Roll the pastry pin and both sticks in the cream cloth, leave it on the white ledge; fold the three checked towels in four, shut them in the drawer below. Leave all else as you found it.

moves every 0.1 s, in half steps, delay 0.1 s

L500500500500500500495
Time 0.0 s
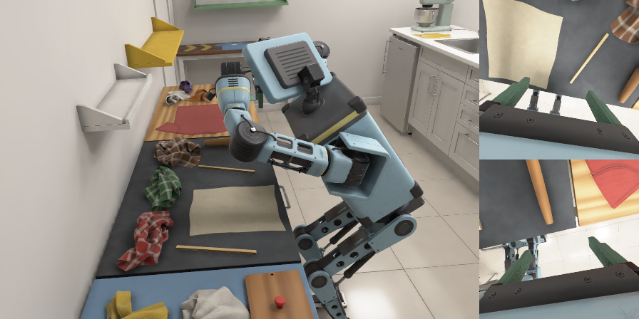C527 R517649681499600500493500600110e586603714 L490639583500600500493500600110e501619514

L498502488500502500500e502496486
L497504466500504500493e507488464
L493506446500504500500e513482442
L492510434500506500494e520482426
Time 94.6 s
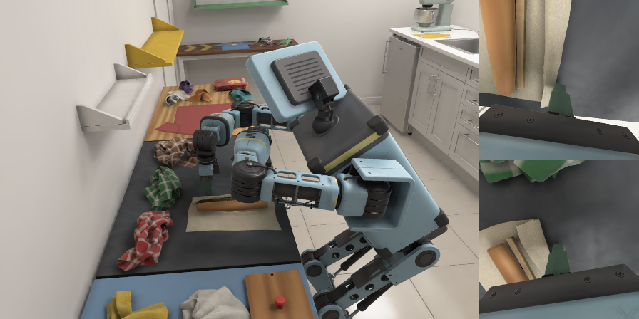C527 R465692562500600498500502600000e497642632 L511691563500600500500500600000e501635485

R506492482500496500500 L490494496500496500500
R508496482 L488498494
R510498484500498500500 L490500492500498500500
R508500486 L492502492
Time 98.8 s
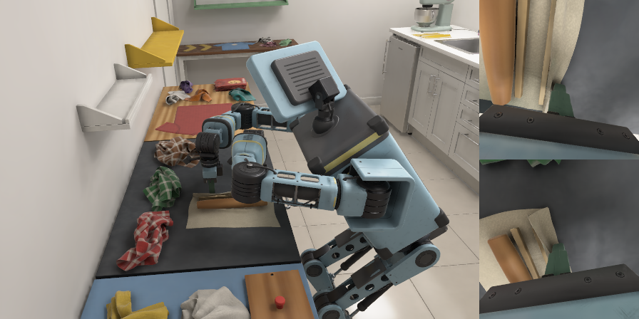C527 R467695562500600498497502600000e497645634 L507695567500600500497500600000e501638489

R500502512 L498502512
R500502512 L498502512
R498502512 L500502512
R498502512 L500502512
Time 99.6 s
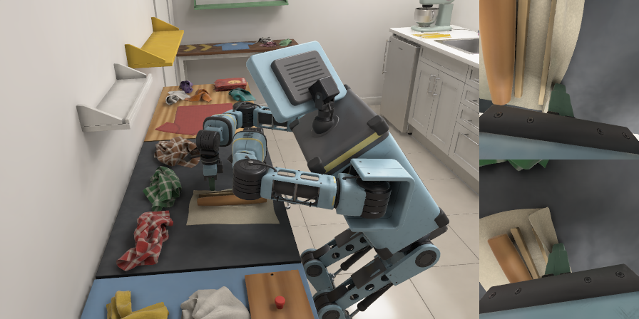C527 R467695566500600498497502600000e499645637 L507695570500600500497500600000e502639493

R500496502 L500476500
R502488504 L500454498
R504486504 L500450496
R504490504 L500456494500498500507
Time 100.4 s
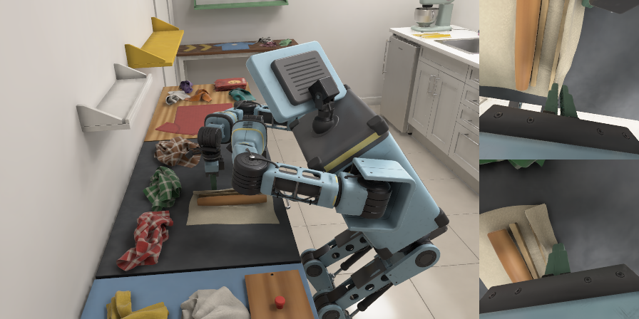C527 R469692568500600498496502600000e500644639 L507681565500600500496500600006e502631487

R516500502 L499484448
R516500502 L497486440
R518500504 L498486436
R520500504 L498488432500500500505
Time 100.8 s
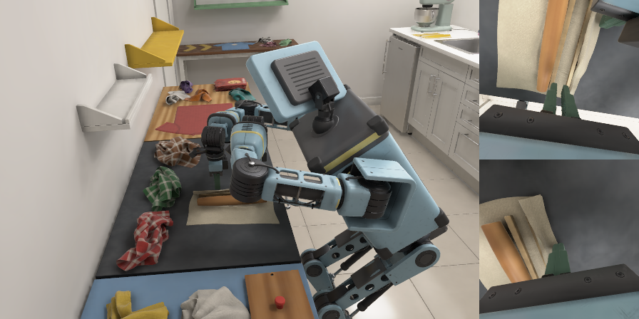C527 R474692569500600498496502600000e501644641 L507677550499600501496499600015e501630474

R522500503 L496490432
R522500503 L496492430498500500503
R522500503 L496494432
R522500503 L496496434500500500504
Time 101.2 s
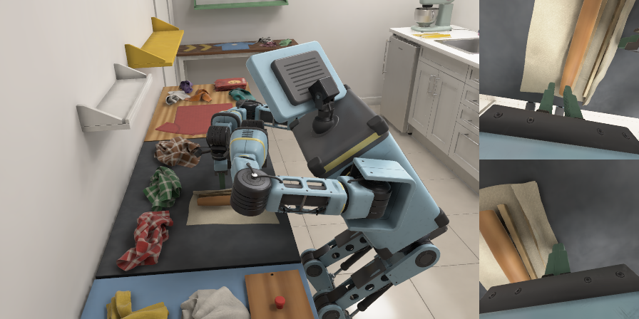C527 R478692569500600498496502600000e502644643 L506675537499600500496500600018e503631459

R520500502 L496498436e516498436
R520502502e504498508 L493500440500500498504
R524504503e506494510 L492500438498500498500
R526504501 L490498436498500500504
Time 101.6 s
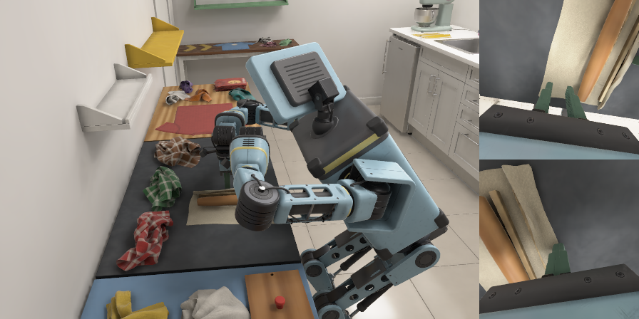C527 R483693570500600498496502600000e503644645 L504675523500600501496499600026e507631445

R524506501 L491500444
R516506500 L493500458
R508504500 L495500478
hold
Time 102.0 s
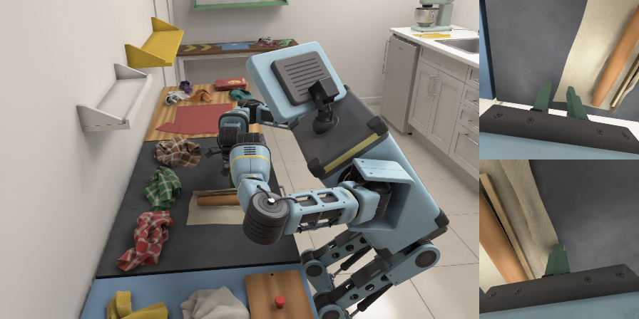C527 R487694570500600499496502600000e503644645 L502675513500600500496500600030e511633437

hold
hold
R500504500
R502506502
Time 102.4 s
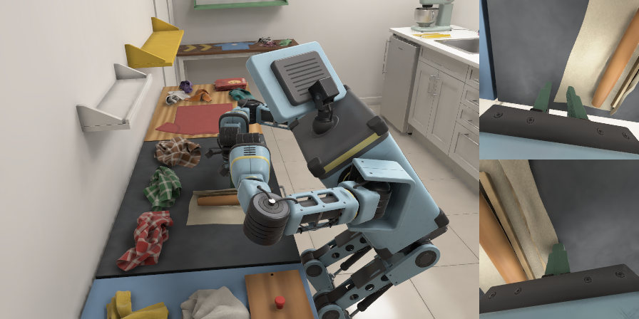C527 R487694570500600498496502600000e503645645 L502675513500600500496500600030e511633437

hold
R500502500
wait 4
R500502500
R500504500
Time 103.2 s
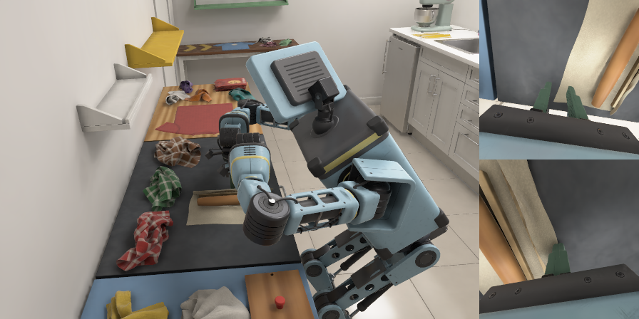C527 R487695570500600498496502600000e503645646 L502675513500600500496500600030e511633437

hold
R500502500
R500504500
hold
R500504502
R500504506
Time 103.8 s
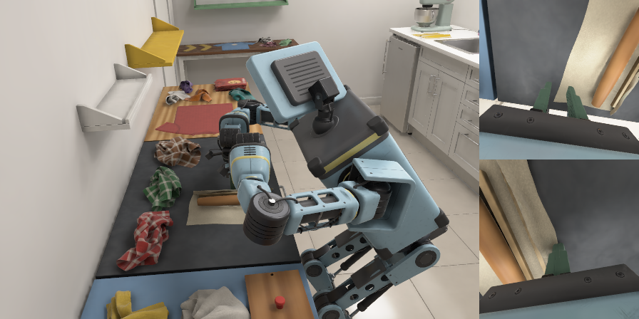C527 R487695570500600498496502600000e504645646 L502675513500600500496500600030e511633437

R500502510
R500502512
R500504512
R500502512
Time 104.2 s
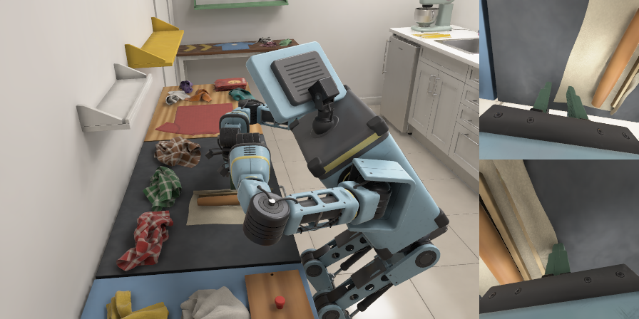C527 R487695572500600498496502600000e505645648 L502675513500600500496500600030e511633437

R500502514
R500502514
R500504512
R500502512
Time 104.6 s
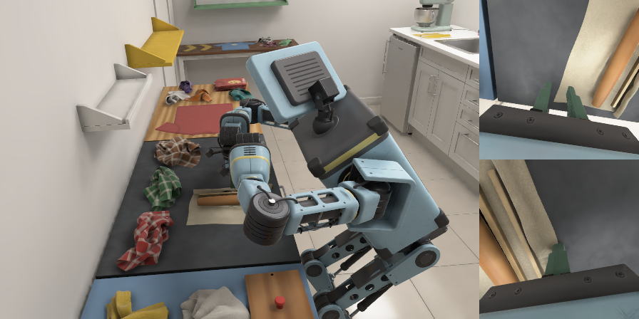C527 R487695575500600498496502600000e506646650 L502675513500600500496500600030e511633437

R498502512
R498502512
R500502512
R500502512
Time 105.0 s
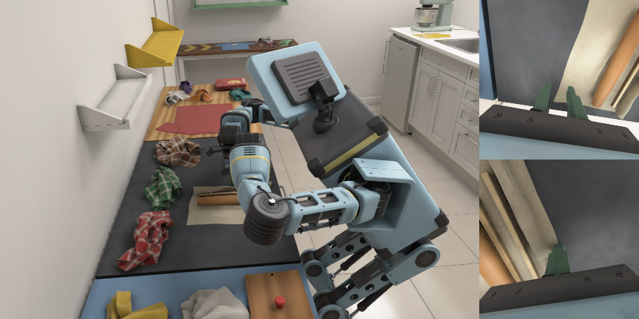C527 R487695577500600498496502600000e508646652 L502675513500600500496500600030e511633437

R500502512
hold
hold
hold
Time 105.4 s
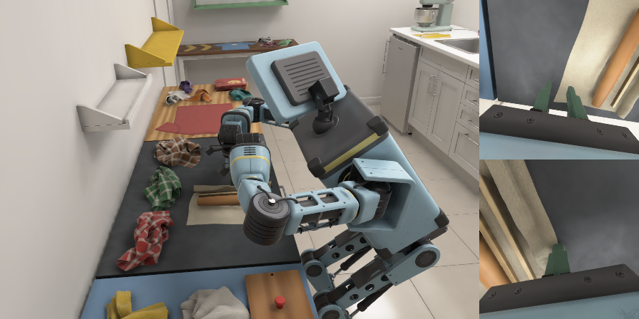C527 R487695579500600498496502600000e509646653 L502675513500600500496500600030e511633437

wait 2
R500502504
R500502508
R500502512
R500502514
